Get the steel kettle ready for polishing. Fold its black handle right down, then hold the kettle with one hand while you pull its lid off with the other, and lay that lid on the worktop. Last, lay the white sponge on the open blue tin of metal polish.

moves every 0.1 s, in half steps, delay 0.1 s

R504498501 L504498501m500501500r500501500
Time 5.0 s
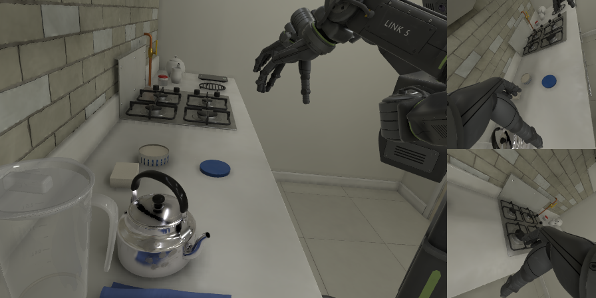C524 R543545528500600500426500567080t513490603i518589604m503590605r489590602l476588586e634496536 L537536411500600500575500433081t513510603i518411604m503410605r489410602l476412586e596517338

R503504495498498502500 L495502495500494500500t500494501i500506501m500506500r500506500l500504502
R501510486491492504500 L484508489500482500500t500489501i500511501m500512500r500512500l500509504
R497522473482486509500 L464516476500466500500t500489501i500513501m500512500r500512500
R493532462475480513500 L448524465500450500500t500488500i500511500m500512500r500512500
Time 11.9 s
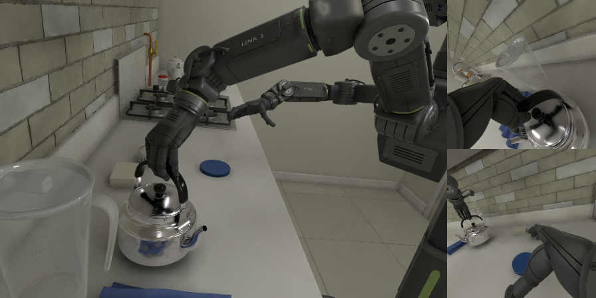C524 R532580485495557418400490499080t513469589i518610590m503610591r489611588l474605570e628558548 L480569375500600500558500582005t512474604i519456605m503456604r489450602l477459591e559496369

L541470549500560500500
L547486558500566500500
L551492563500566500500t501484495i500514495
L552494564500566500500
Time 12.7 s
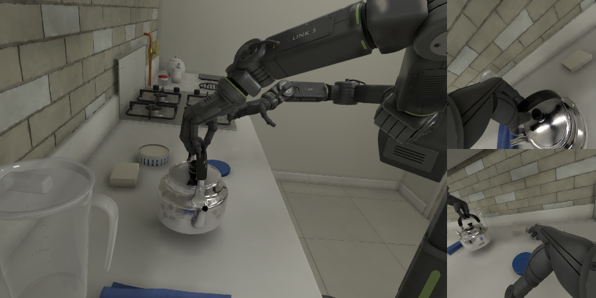C524 R533580485495557418400490499080t513469589i518610590m503610591r489611588l474605570e628558547 L495565394500600500598500520006t512474604i517454606m503456604r490451602l477459591e576492359

L552496566500566500500
L552494566500566500500
L552494566500566498500
L552494566502566498500
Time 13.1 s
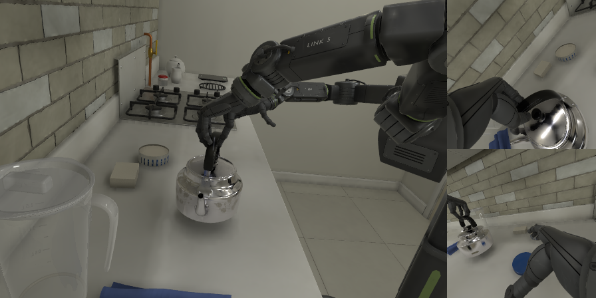C524 R533580485495557418400490499080t513469589i518610590m503610591r489611588l474605570e628558547 L503565405499600499598500480006t512474604i517454606m503456604r490451602l477458591e580497354

L552496564502568498500i500515493m500501500
L552496566502568498500
L552494564500568500500
L552494566500566500500t502482494i495510496r500505498
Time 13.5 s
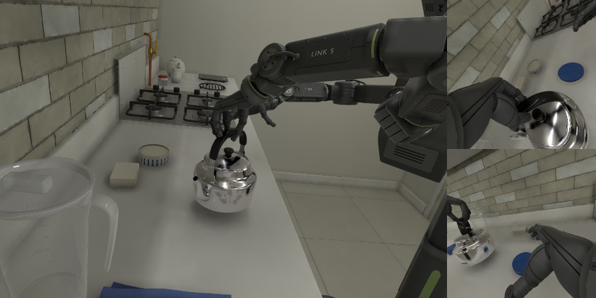C524 R533580485495557418400490499080t513469589i518610590m503610591r489611588l474605570e628558547 L511565416500600500583500444004t512474604i522458605m503456604r490449603l477458591e580502349

L552494566500566500500
L552494566502566498500
L552496566502568498500t502484495i499513494
L554496566500568498500
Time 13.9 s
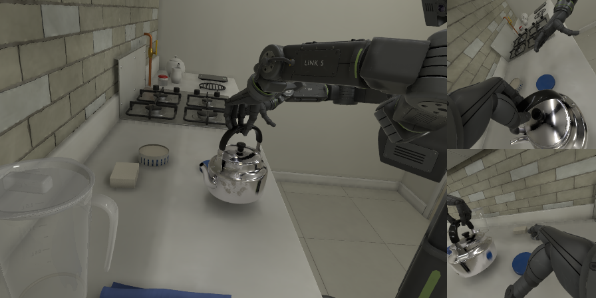C524 R533580485495557418400490499080t513469589i518610590m503610591r489611588l474605570e628558547 L520565427499600500555500416005t512473604i516455606m503457604r489451602l477459591e576511347

L551498561500568498500
L546502556500566498500
L536516544502560498500
L527532530500550500500
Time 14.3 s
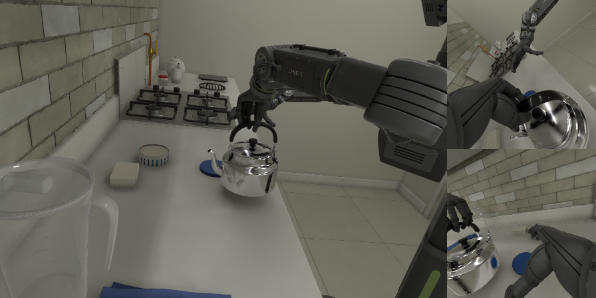C524 R533580485495558418400490499080t513469589i518610590m503610591r489611588l474605570e628558547 L527566438500600500517500402004t513474604i521458605m503457604r489450603l477458591e566521348

L517546516500536500500
L511548506500524500500
L506540501500516500500
L504528501500508500500
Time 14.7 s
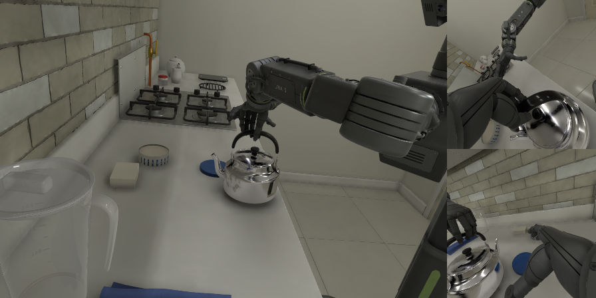C524 R533580485495558418400490499080t513469589i518610590m503610591r489611588l474605570e628558548 L530574441500600500496500400004t512474604i521458605m503457604r489450603l477458591e560527351

L504514501
Lt502483495i495511495m500501499
hold
Ll503500500
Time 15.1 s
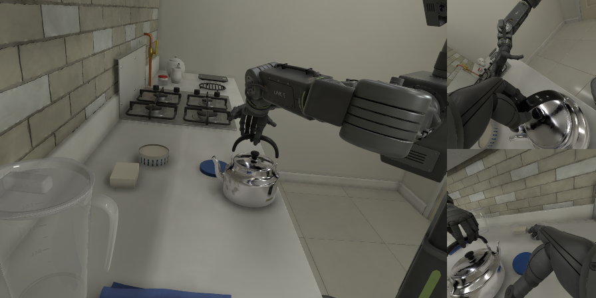C524 R533580485495557418401490499080t513469589i518610590m503610591r489611588l474605570e628558547 L530576441499600500493500400003t513474604i519458605m503457603r489450602l476459591e559528351

hold
Lt501485495i500510496
L500508498t500493498i500505498r500502499l502499500
L501506496t499500500i499500500r500499500l500499500
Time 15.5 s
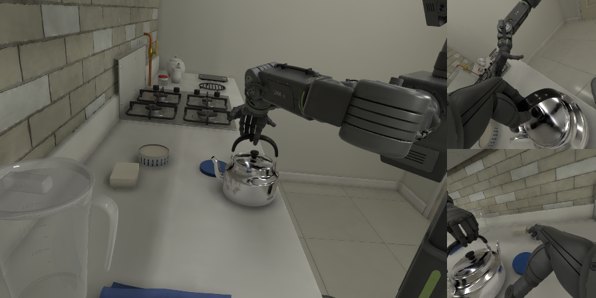C524 R533580485495557418400490499080t513469589i518610590m503610591r489611588l474605570e628559547 L530576441499600500493500400003t514473604i518457605m503458603r489451602l476460591e559528351

R502498500 L501506494t499501500i499499500m500499500
L500504492t499501500i500498500m500497500r500498500l500497501
L500500492t500502500i500498500r500497500l500497501
L502494490t500503500i500497500m500496501r500496500l500496500
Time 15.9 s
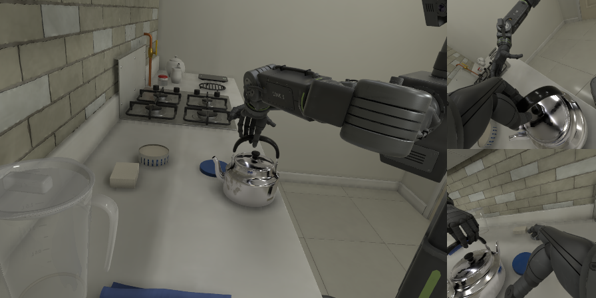C524 R533580485495557418400490499080t513469589i518610590m503610591r489611588l474605570e628558547 L529577440500600500493500400007t513475604i517455605m503456603r489449602l475458591e559528351

L507488487t500509500i500487500m500487501r500492500l500486501
L510480480t499508500i500486500m500486502r500492500l500484501
L512476470t499505500m500488501l502488501
L511476455t499500500l501491500
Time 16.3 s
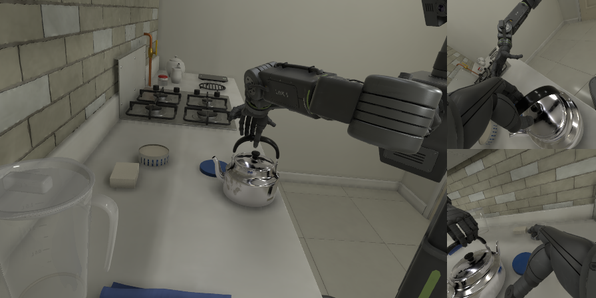C524 R533580485495557418400490499080t513469589i518610590m503610591r489611588l474605570e628558548 L530575437500600500494500400027t513483604i517443605m503443605r489440603l475444592e561526350

L507488444t500499500i501498500l501495500
L500508437
L494528438l501498500
L491542443
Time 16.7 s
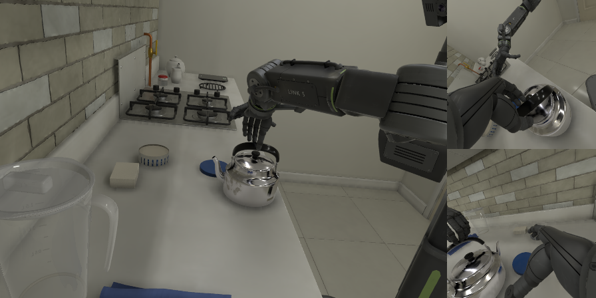C524 R533580485495557418400490499080t513469589i518610590m503610591r489611588l474605570e628558547 L531574428500600500494500400030t513482604i518439605m503439605r489439602l476438592e569521346

L493550454
L497552465
L498548477
L501542486
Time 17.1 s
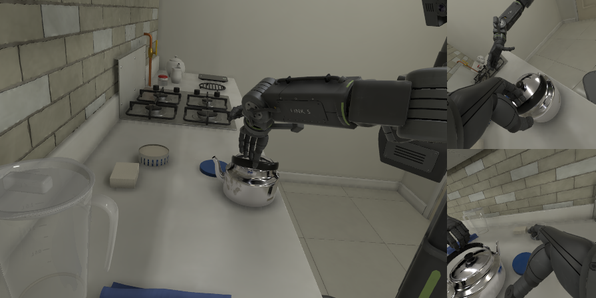C524 R533580485495557418400490499080t513469589i518610590m503610591r489611588l474605570e628558547 L529583420500600500494500400030t513482604i518439605m503440605r489439602l477437592e573520344

L502532492
Ri500499501r500499501l501499501 L503522496t500501500i500499500m500499500r500499500l500499500
R503502486t500501501r500497503l501498503 L502494498i500498500m500498500r500498500l500498500
R503506466t500509506i500494503m500497501 L504458499
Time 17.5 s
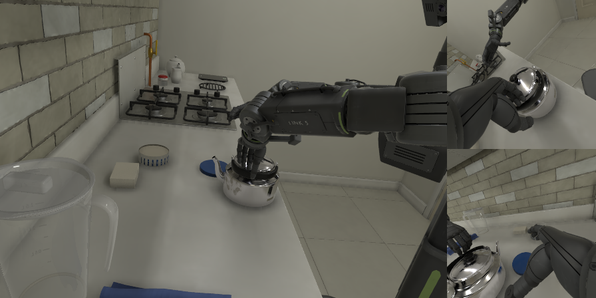C524 R533580485495557418400490499080t513469589i518610590m503610591r489611588l474605570e628558547 L529589419500600500494500400031t513482604i518439605m503439605r489439602l477437592e573521344

R503514433t500502502i500497502m500497502 L505432513t500501500
R505520403t500507505i500495503r500499500 L509426536
R505526383t500517509i500490505m500495502 L512440570
R502528376t500498499i500501500m500500501e440452451 L517462599
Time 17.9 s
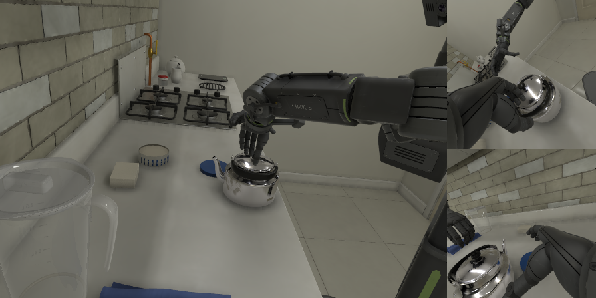C524 R533583473495558418400490499080t513475594i518605593m503608593r489608591l475603572e625557545 L529578422500600500494500400033t512483604i518437605m503438605r489437602l477435592e573520344

R502526386t500503501i500498501m500498501e441440447 L518480606e425530536
R502520407t500489493i500507497m500502500 L516490595
R504512440 L514494564
R506504469i500504498 L509496535
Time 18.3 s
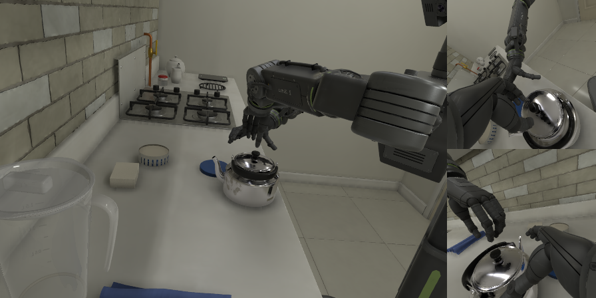C524 R532587454495557418400490499080t512476594i518605594m503606594r489608590l475603572e616548537 L531575439500600499494499400033t512483604i518437605m503438605r489437602l477435592e562524350

R506500489
hold
L504498501
hold
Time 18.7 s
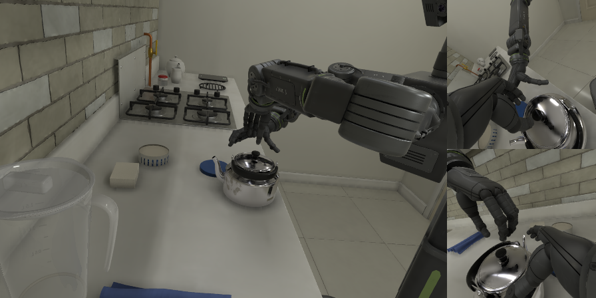C524 R533588452495557418400490499080t512472592i518607593m503607594r489608590l475603572e613543534 L532575442500600500494500400033t512483604i518437605m503438605r489437602l477435592e559527351

hold
hold
R507498497
hold
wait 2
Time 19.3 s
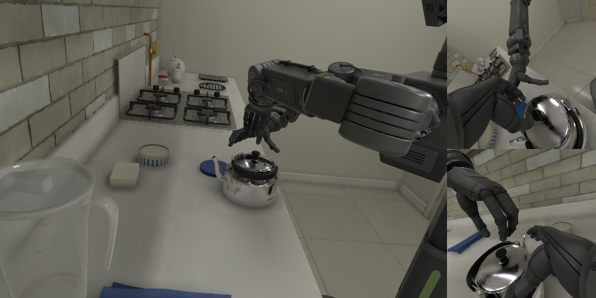C524 R533588452495557418400490499080t512472592i518607593m503607594r489608590l475603572e613542533 L532575442500600500494500400033t512483604i518437605m503438605r489437602l477435592e559527351

R504500499
R505512487
R507528477e502568492 L504500501
R506538471e507606493 L504514499
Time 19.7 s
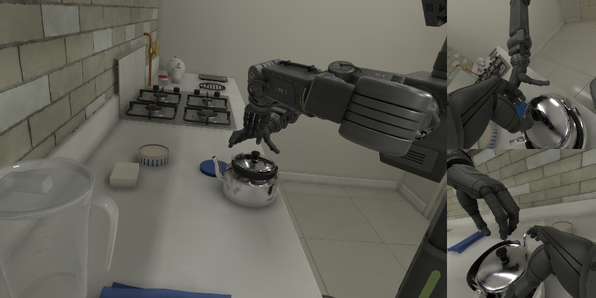C524 R533589451495557418400490499080t512472592i518607593m503607594r489608590l475603572e612542533 L532575442500600500494500400033t512483604i518437605m503438605r489437602l477435592e559527351

R503544476e515620495 L504528499
R503538484e507578485 L506538499
R505536487e505556485 L506540499
R504530493e503540486 L505534497
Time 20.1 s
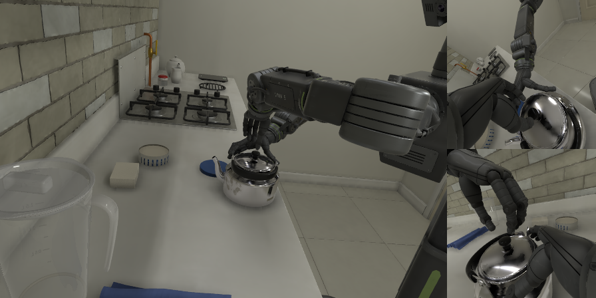C524 R533596446495558418400490499080t512472592i518607593m503607594r489608590l475603572e613558531 L532579442500600500494500400033t512483604i518437605m503438605r489437602l477435592e559527351

R503530496e504534489 L504528499
R502528498e506530491 L504524499
R504528499e504528491 L504520501t500497500i500502500m500502500r500503500l500501500
R504524499t498501501 L502514500t500495500i500505500m500504500r500506500l500503500
